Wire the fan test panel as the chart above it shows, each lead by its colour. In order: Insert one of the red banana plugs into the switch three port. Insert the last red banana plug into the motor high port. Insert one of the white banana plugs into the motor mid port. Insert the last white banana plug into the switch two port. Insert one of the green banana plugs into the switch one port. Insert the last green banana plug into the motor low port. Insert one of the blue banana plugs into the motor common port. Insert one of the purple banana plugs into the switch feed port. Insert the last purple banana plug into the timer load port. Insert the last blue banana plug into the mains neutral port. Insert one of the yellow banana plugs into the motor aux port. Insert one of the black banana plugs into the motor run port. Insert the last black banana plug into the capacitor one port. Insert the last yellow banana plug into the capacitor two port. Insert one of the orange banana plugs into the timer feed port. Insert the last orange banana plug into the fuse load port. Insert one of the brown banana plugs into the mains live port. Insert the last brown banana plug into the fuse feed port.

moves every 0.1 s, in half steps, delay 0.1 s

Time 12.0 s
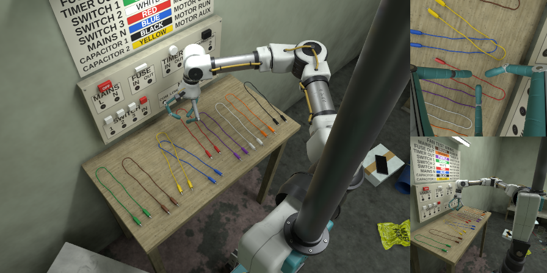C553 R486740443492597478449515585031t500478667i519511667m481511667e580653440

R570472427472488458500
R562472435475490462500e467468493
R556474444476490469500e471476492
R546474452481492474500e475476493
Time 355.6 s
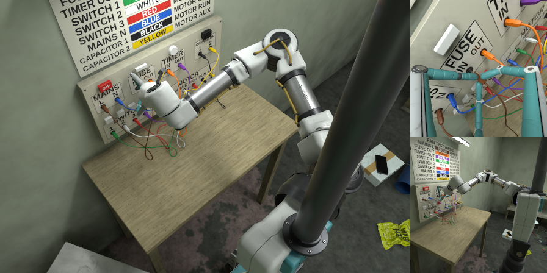C553 R445702451464562570553575461009t500491667i510505667m489507666e556642433

R498498500
R496496497
R496494497504498503500
R497492495507498507500m512497494
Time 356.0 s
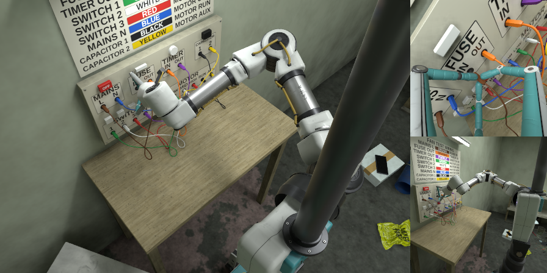C553 R445703452464562570553575461009t500491667i510505667m489507666e555642433

R498490498518494514500
R498490498526492522500t500505495i490495494m509494495e512518511
R498492498534490525500
R499494496535490528500
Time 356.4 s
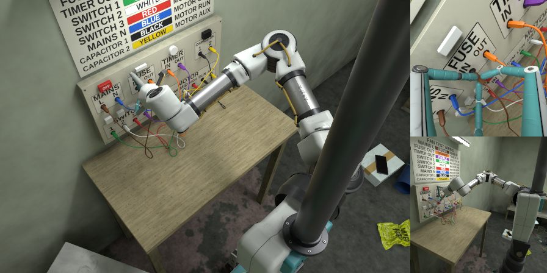C553 R444701452458552574548582469007t500494664i510504667m489506666e557645434

R499498496527492520500t500501500
hold
R499498496507498506500t500502500i489496495m511496496
Rm511496495
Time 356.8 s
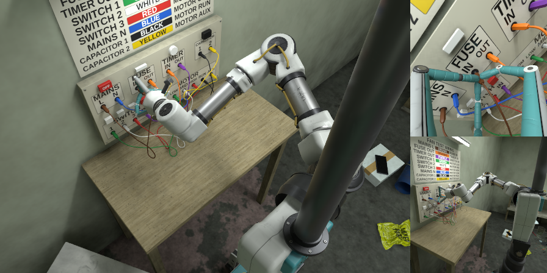C553 R444700452450537578540590483006t500495663i510504666m488505666e558648435

R498496498
Rt500503499i488496494m512495495
hold
Ri488495494
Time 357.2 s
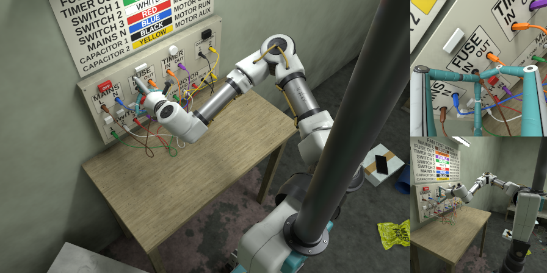C553 R444700452450536578539590483006t500496664i510504667m488505667e558648435

R498496502t500505497i484493492m515493492
R495496503i484493491m516493491
R493496507t500506497
R490496510
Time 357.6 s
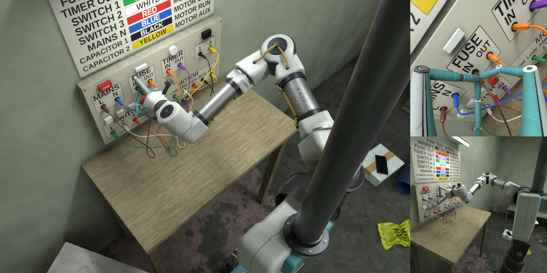C553 R444700452450536578539590483005t500496663i510503668m488505667e558648435

R489496512
R489496514
R491498513
R492496509
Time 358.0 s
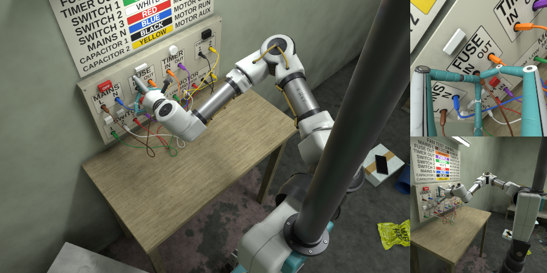C553 R442700454450537578540590483005t500498662i511504668m488506667e557648435

R490498508
hold
hold
hold
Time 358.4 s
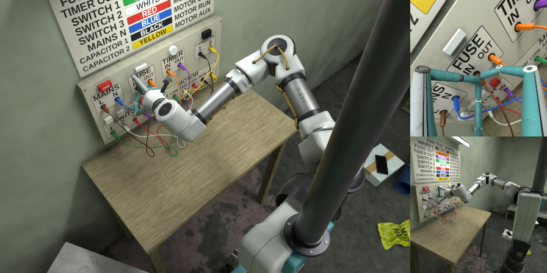C553 R442700454450536578539590483004t500499661i511504668m489506667e557648435

hold
R498496502t500502500m515492492
R502496498502500500500t500497502i489496494m510495495
R506498493511496508500t500490505i498501498m502500499
R511498486519490516500t500486506i503504499m498502500
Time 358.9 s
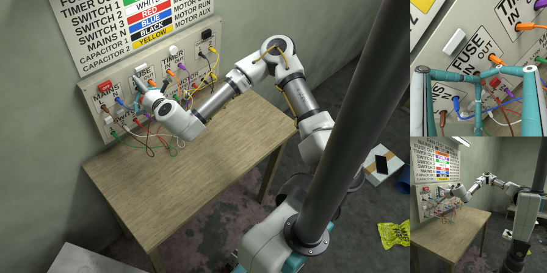C553 R442699454449535579539591484007t500495664i511503668m489505667e557649435

R516502481528486522500t500488504i504505499m497503500
R520506480532484525500t500495501i504505499m497503500e527556516
R516508481533482527500i503504500e529576516
R511506484531482527500e535584517
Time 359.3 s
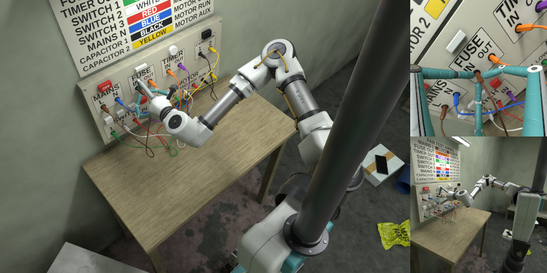C553 R444699452440516578528596501021t500484667i514509667m485508667e561656438

R508504489522488521500e526568511
R506500491514492511500i501501501m501500500e515542505
Ri501500501
Ri500500501
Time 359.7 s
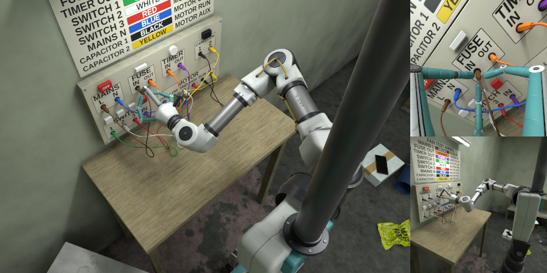C553 R445699450435504576519597512021t500484667i515510668m486509667e564664439

Ri500499500
Ri499499500
Ri499499500
R498500498t500505500i496497500m504497500
R498502500i496497500
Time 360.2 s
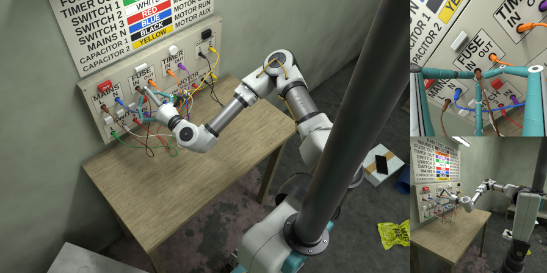C553 R445699450435503576519597512018t500485667i514508668m487508667e564664439

Rt500505500i496497500m504497500
Rt500505500i496497500m504498500
Ri496497500m504498500
Rt500505500i495498500m504498500
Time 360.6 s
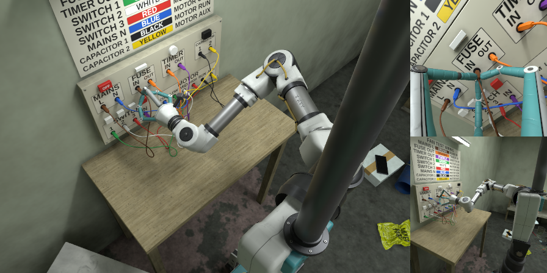C553 R444699451435503576519597512005t500492667i508504668m492505667e564665439

R498496498t500499500i495498500m499500500
R496494499t500505497i494497496m506496496
R491494502t500514490i483490488m517490488
R489492506t500522484i475486480m527485480
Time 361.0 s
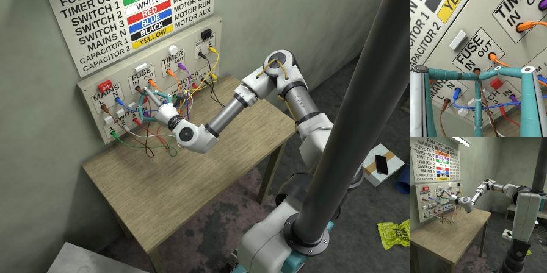C553 R444699451435503576519597512004t500492667i507504668m491504667e564664439

R489494512t500523483i473484478m529484478
R488494520t500521486i474485480m527484480
R485494522t500517489i477486483m524486483
R483494521t500516490i478487485
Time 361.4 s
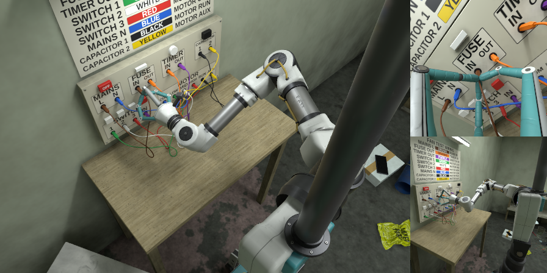C553 R444699451434503575519597512002t500495664i506504666m491505667e564664439

R483496515t500517490i478486485m525486483
R483498513
R485500513t500518489i477486484m526485482
R487502514
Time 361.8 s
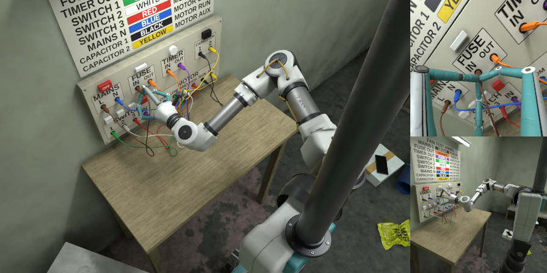C553 R443698452434503575519597512003t500495664i506505665m491506667e563664439

R487502516t500519488i476485483m527484481
Rt500519487i475485482m528484480
hold
Rt500520487i474484481m529483479
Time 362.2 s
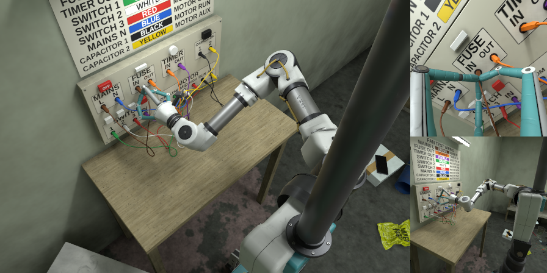C553 R443698452434503575519597512003t500495663i506505665m491505666e563664439

hold
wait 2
R492502511i475484482m528483480
R495502505t500510495i484490491m519489489
R497502504t500489506i504502504m498501502
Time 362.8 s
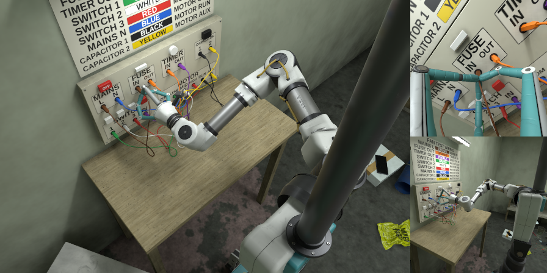C553 R443698452434503575519597512003t500495664i506505665m491505666e563664439

R498502502t500474511i520511510m482510508
R498500500t500471512i524515511m478514509
R504496491i524514507
R519488475t500495501i515509502m491506502
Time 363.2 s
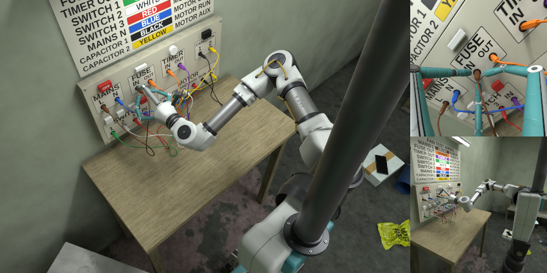C553 R443699452435504576519597512049t500468676i526515676m473515675e563665439

R532484462500500502500i509505501m496503501e516494503
R551480441494502499500e522488504
R565476421485504493500t500501500i500499500e525482505
R573476411473506480500i498498500m501500500e524470503
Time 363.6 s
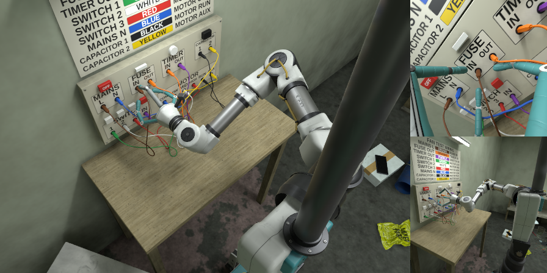C553 R447698448435504576519598511063t500466676i537522677m468518676e565664439

R574480409461510470500i495497499m502499499e515456499
R568490416453512460500i493496499m503498499
R558500424448514455500i494497499
R553512431449514451500
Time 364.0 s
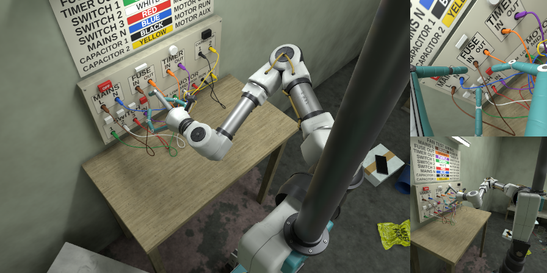C553 R458696435440525576531595493058t500467676i533519676m470518676e567658439

R548522436449514449500
R545536440451516451500
R540544445454516454500
R536550452463514462500
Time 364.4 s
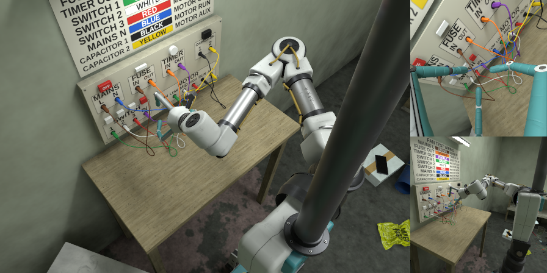C553 R467701425456558568552579467054t500467676i529517676m471517675e565651438

R528548461473510472500
R520534473
R511518484491502492500
hold
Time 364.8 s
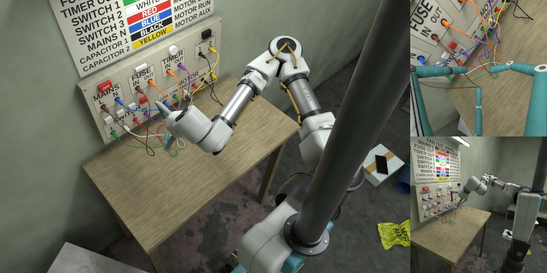C553 R473710418471575559561562451054t500467676i529517676m471517675e561651437

hold
hold
hold
hold
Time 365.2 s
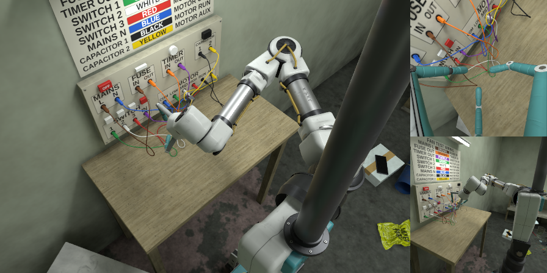C553 R473711418472577558562560450054t500467676i529517676m471517675e561651437

hold
hold
hold
hold
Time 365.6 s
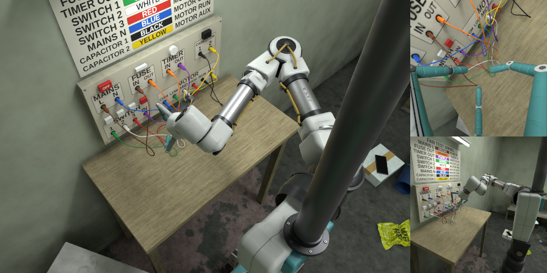C553 R473711418472577558562560450054t500467676i529517676m471517675e561651437

hold
hold
hold
hold
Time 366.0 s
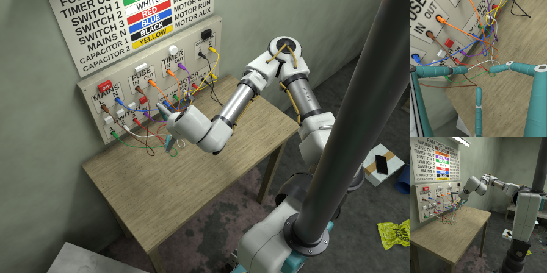C553 R473711418472577558562560450054t500467676i529517676m471517675e561651437

hold
hold
hold
hold
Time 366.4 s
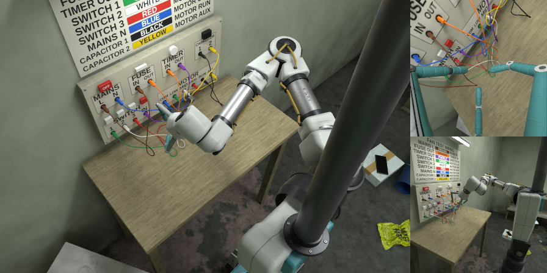C553 R473711418472577558562560450054t500467676i529517676m471517675e561651437

done
